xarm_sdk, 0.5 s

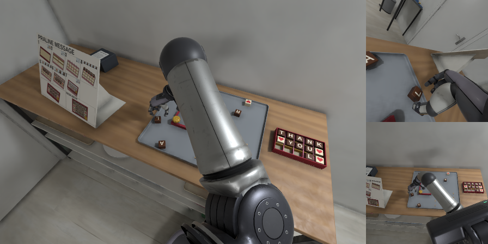R 523 -336 856, 3 3 -100, 74 67 4, 28, tips 12 12 104, 13 67 106, 5 36 62, -8 34 55. Base. Head -46 52. Camera 104 -56 1426, 43 -45 -78, -72 -70 0
arm.set_servo_cartesian([523.0, -336.4, 855.9, 177.8, 0.0, 132.4])
arm.set_gripper_position(291)
arm.move_thumb(12.2, 11.6, 104.2)
arm.move_index(12.6, 67.3, 105.7)
arm.move_middle(5.5, 36.4, 61.9)
arm.move_ring(-7.9, 34.0, 54.9)
base.move(0.0, 0.0, 0.0)
head.move(-45.9, 51.6)

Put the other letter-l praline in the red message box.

arm.set_servo_cartesian([532.4, -331.8, 845.5, 177.9, -0.2, 135.9])
arm.set_gripper_position(293)
arm.move_thumb(12.2, 11.7, 104.2)
arm.move_index(12.6, 67.7, 105.8)
arm.move_middle(5.5, 36.4, 61.5)
arm.move_ring(-7.9, 34.0, 55.0)
